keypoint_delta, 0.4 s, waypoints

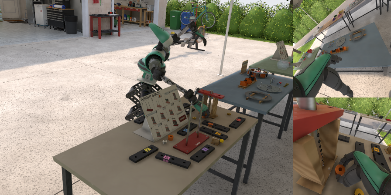R 499 879 1909, 28 90 33, 76 1 -66, 28, tips 15 25 124, 24 68 126, 7 68 125, -9 40 59, -21 39 54. L 573 491 2799, 0 100 0, -98 0 18, 96, tips 15 12 123, 21 -106 124, 4 -106 125, -13 -107 122, -28 -104 102. Base. Camera 907, 2 37 93, 100 -5 0

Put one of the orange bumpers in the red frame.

R501417501512500490490500509t501510497i499495498m500495498r499502498l500501498 L500500500500500500500500500 B500500500
